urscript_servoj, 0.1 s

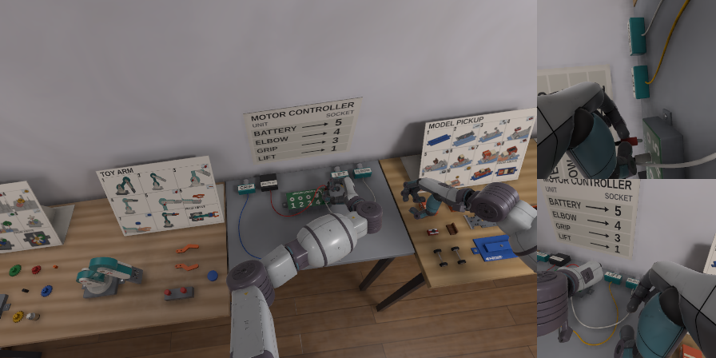R joints 21 62 -17 118 65 -52 36, 591 -291 178, -3 45 -89, 100 8 1, 11, tips 24 36 133, 26 81 135, 9 55 93. L joints 61 10 -78 83 -21 -87 25, 761 -53 74, 46 73 -51, -87 49 -8, 0, tips 24 -43 134, 28 -69 136, 9 -56 80. Torso joints 541. Base. Camera 186 162 1077, 55 0 -83, -12 -99 -8
servoj([0.3738, 1.0841, -0.2899, 2.0591, 1.1381, -0.9051, 0.6292]) # right
rq_move(231) # right
set_thumb([0.024, 0.036, 0.133]) # right
set_index([0.026, 0.081, 0.135]) # right
set_middle([0.009, 0.055, 0.093]) # right
servoj([1.0636, 0.1681, -1.3699, 1.4458, -0.3595, -1.5155, 0.4326]) # left
rq_move(255) # left
set_thumb([0.024, -0.043, 0.134]) # left
set_index([0.028, -0.069, 0.136]) # left
set_middle([0.009, -0.056, 0.080]) # left
set_torso([0.541])
set_base([0.000, 0.000, 0.0000])

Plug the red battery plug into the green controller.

servoj([1.0573, 0.1684, -1.3709, 1.4369, -0.3753, -1.5013, 0.4547]) # left
set_thumb([0.025, -0.049, 0.131]) # left
set_index([0.028, -0.064, 0.134]) # left
set_middle([0.009, -0.056, 0.079]) # left
set_base([0.000, 0.000, 0.0001])
